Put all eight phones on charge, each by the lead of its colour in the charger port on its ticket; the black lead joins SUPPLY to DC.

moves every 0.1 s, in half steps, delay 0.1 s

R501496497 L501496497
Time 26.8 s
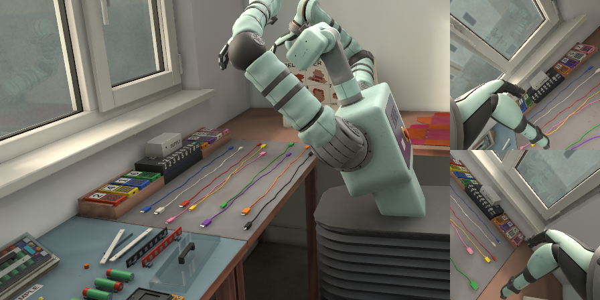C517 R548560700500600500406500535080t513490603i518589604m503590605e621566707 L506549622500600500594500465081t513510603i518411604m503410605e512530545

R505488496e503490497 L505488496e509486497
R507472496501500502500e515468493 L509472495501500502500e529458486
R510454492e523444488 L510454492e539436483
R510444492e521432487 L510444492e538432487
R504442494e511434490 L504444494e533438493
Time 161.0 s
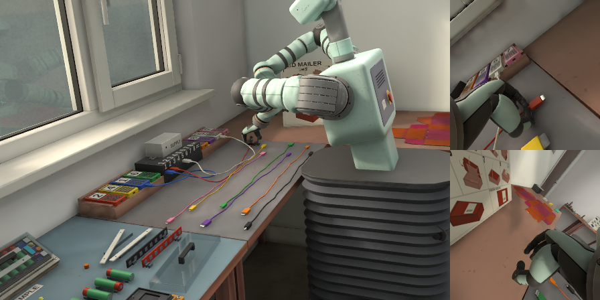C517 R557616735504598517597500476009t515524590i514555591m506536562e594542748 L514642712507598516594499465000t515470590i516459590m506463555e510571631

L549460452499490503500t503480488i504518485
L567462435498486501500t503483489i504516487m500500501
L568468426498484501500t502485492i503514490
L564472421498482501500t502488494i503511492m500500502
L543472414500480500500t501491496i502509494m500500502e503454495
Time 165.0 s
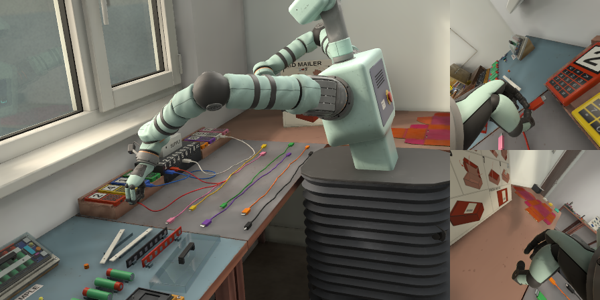C517 R557616734504598517597500476009t515524590i514555591m506536562e594542748 L426632563490599504534499594000t513470591i516459592m505463557e489551540

L501498502t503486493i503513490
Lt503485492i503513489m500500499
Li503514489m500500498
Lt503484491i503514488
Li503515488m500500498
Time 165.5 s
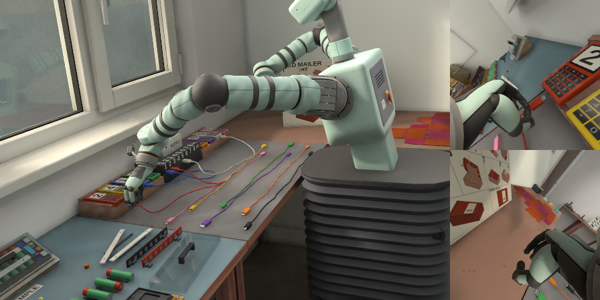C517 R557616734504598517597500476009t515524590i514555591m506536562e594542748 L426633563490599504534500594000t513470591i516459592m505463556e488552541

hold
L503496501
Lt503483490i503515487m500499498
L503496501
hold
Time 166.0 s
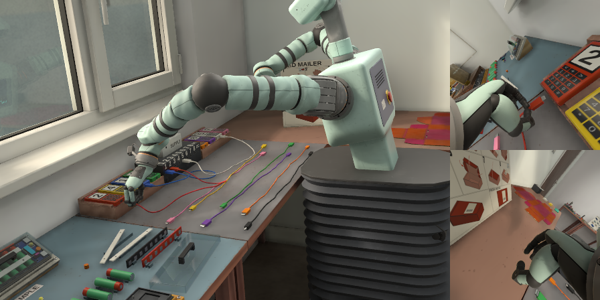C517 R557616734504598517597500476009t515524590i514555591m506536562e594542748 L426633564490599504534500594000t513470591i516459592m505463553e488552541

hold
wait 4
L499496503493492498500
L495494504489484498500
L493496504491488497500
L495496504
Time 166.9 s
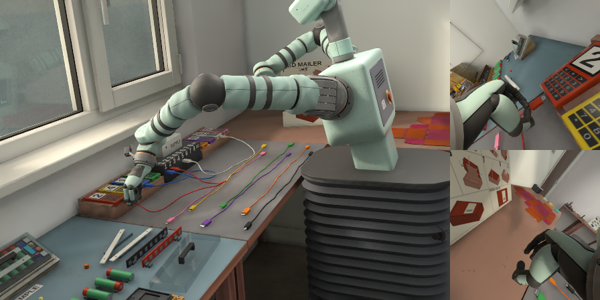C517 R557616734504598517597500476009t515524590i514555591m506536562e594542748 L425632564491600498528504596000t513470591i516459592m505462553e487553545

L494496502
L494496502
Lt504482489i504517486
Lt504479487i504519483
Lt505477484i506521480
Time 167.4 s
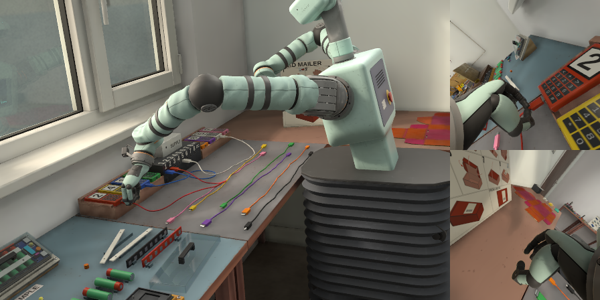C517 R557616734504598517597500476009t515524590i514555591m506536562e594542748 L424632565492600497527505596000t513470591i516459592m505462553e485553548

Lt505475481i506522477
Lt506474480i507523476
Lt506474479i507523475m500500501
Li507523474
Lt506473478i507524473
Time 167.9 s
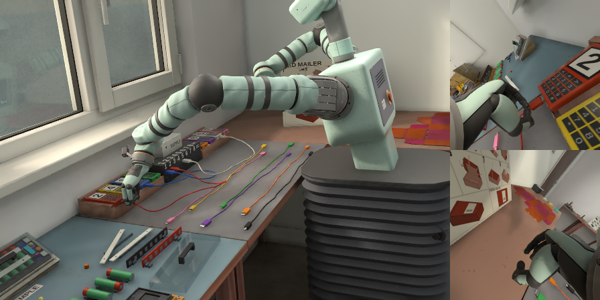C517 R557616734504598517597500476009t515524590i514555591m506536562e594542748 L424632565492600497527505596000t513469591i516458592m505462553e485553548

L498496501
L493496504t506473477i507525472
L489494506
L485494507t507472476i508525471
L484496508
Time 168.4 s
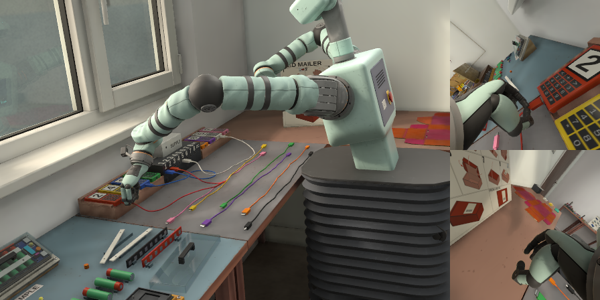C517 R557616734504598517597501476009t515524590i514555591m506536562e594542748 L423632565492600497527505596000t513468591i516458592m505462553e485554549

Lt506473478i507525473
Lt506476480i507523475
L491498505t506478483i506522479
Lt505480485i505520481m500500501
Lt504482488i504518484
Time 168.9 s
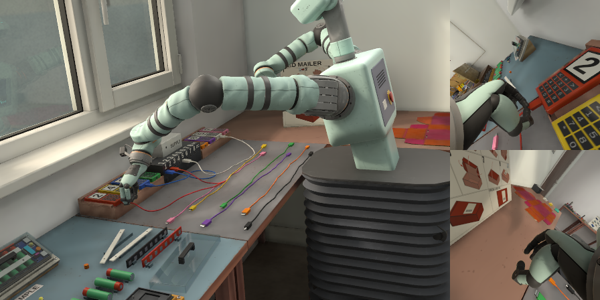C517 R557616734504598517597500476009t515524590i514555591m506536562e594542748 L422632565492600497527505596000t513468591i516458593m505462553e485554550

Lt504485490i504516487m500501502
Lt503488492i503514489m500501502
Lt504491495i502511492m500501503
Lt505494497i502508494
L489498506t504495498i501507495m500500503
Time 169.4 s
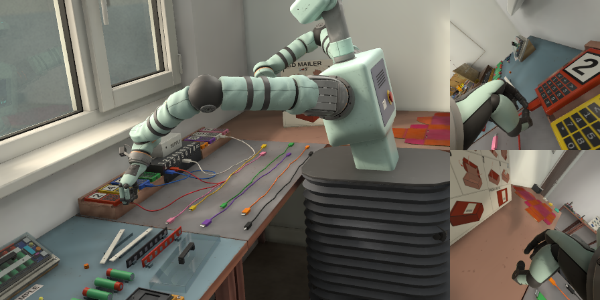C517 R557616734504598517597500476009t515524590i514555591m506536562e594542748 L422632566492600497527505596000t511468591i516458592m505464556e485554550

L485498507
Lm500500502
hold
Lt503494497i500509494
Lt503493497
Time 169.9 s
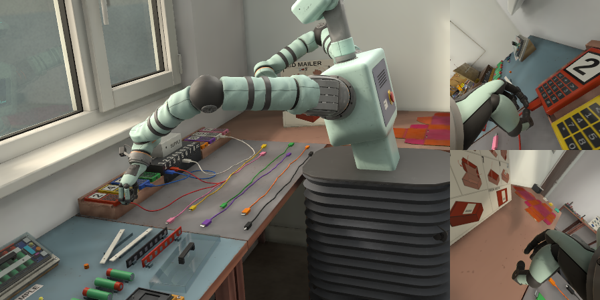C517 R558616734504598517597501476009t515524590i514555591m506536562e594542748 L422632565492600497526505596000t512469591i518457593m505464559e484555551

Lt504492496i501510493
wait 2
Lt505491495i503512492
L487498506
L495498504t505494497i502506495
L502498499t504502499i500496498m500500502
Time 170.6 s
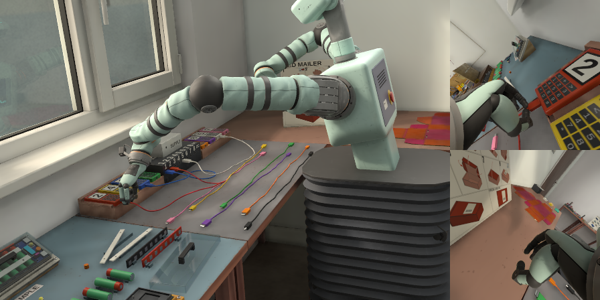C517 R557616734504598517597501476009t515524590i514555591m506536562e594542748 L421632566492600497526505596000t511469591i516457593m505464559e484555551

L506498498t504507501i499489499
Lt503508501i498488500
Lt502508501i498489500m500500502
L505488496t502505500i499495500
L515470493t501501500i500499500
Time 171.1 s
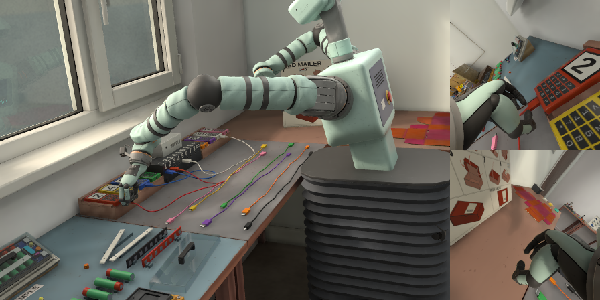C517 R557616735504598517597500475009t515524590i514555591m506536562e594542748 L422632566492600497527505596008t514476591i515446592m505464561e485554550

L524452496500496500500i500501500
R500498506500502500500 L542456518501486502500
R497498516 L560470539503474501500
R496498520500502500500 L567482553503466501500
R496498520500504500500 L569492559501464502500
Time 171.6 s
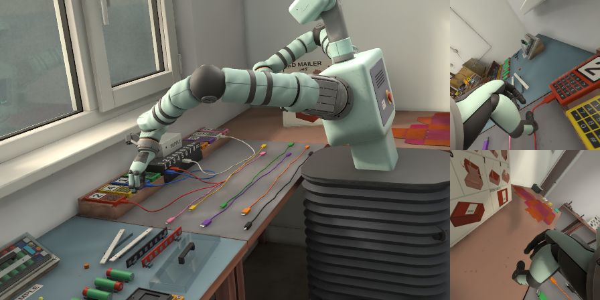C517 R556616736504598517597500475009t515524590i514555591m506536562e594542748 L431623569490600497517504598010t515477591i514445592m505464562e487547547

R494498521 L569496561500462500500
R496498520500502500500 L569496561502462499500
R496496518501504502500 L569496561503462501500
R496496518 L569498561501462502500
R496498518502502499500 L570498563501462502500
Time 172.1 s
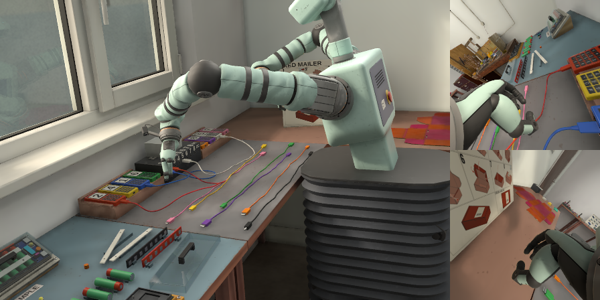C517 R555616742505599516596500471009t515524590i514555591m506536562e594542748 L449622586489599495482503598010t515477591i514445592m505464562e485546556

R496498520502502499500 L568500564501462502500
R496498520500504500500 L565500562501462502500
R494496519 L565500562501462502500
R494496519501502502500 L566500564501462502500
R496496518501502502500 L566500564501462502500
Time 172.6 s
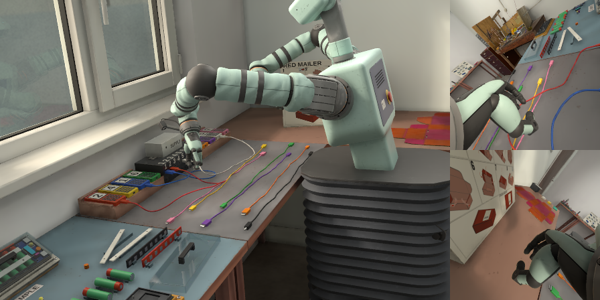C517 R553616748505599516595500469009t515524590i514555591m506536562e593543748 L467622603488599491449502586010t515477591i514445592m505464562e483550566

R496498518500502500500 L564502563501462502500e492546532
R496498518502504499500 L564502563501462502500
R495498516 L564502563501462502500
R495496516501502502500 L563502561501462502500
R498496518501504502500 L559502556500464500500
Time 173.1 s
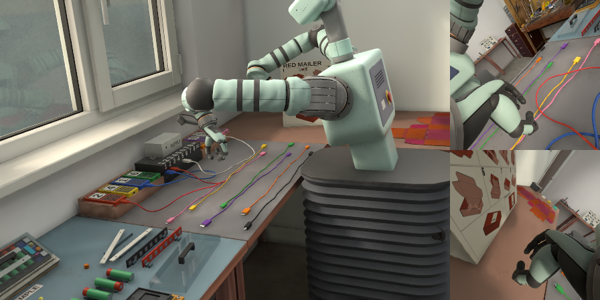C517 R551617754506598517594500466009t515524590i514555591m506536562e591543748 L484623621489598487422500562010t515477591i514445592m505464562e481561575

R497496516 L551500550500470500500
L531500530502482499500
hold
hold
L501498497
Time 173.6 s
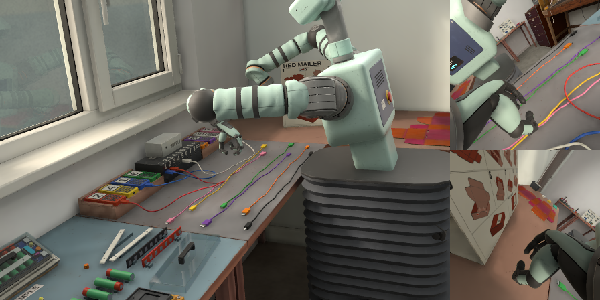C517 R550617757505598516594501465009t515524590i514555591m506536562e590544748 L494623631491598484410499544010t515477591i514445592m505464562e481568580

hold
hold
hold
L501500497
hold
hold
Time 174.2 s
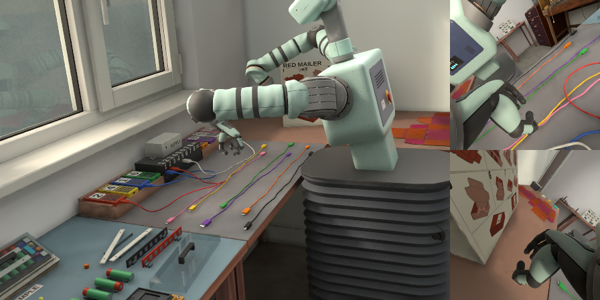C517 R550617757505598517594501465009t515524590i514555591m506536562e591544748 L494623631492598485410499544010t515477591i514445592m505464562e481569580

hold
B500503500
B500512500
B500524500
B499537500
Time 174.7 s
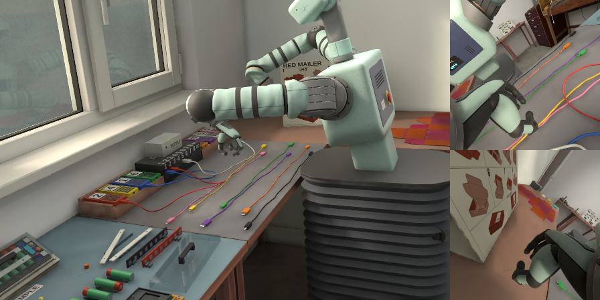C517 R549617755505599516594501465009t515524590i514555591m506536562e590544746 L493623629491598484410499545010t515477591i514445592m505464562e480569578

B499547500
B499554500
B499559500
L503496501 B499562500
B499561500
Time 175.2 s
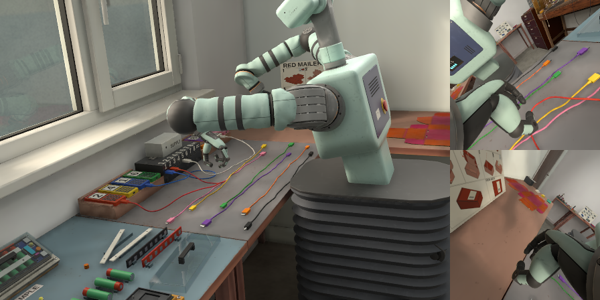C517 R537616727505598517594501465009t515524590i514555591m506536562e579543721 L481624602492598485410499544010t515477591i514445592m505464562e470569553

B499557500
B499551500
B499542500
B499532500
B500520500
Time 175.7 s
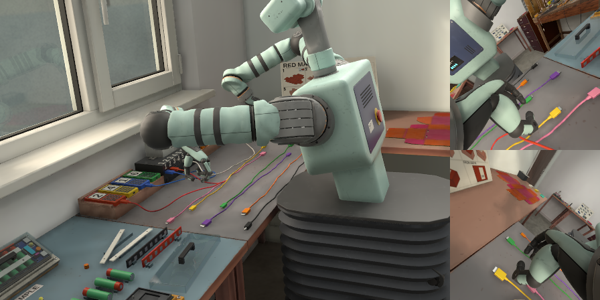C517 R526616701505598517594501465009t515524590i514555591m506536562e567544694 L470624575492599485410499545010t515477591i514445592m505464562e458569527

hold
hold
hold
hold
hold
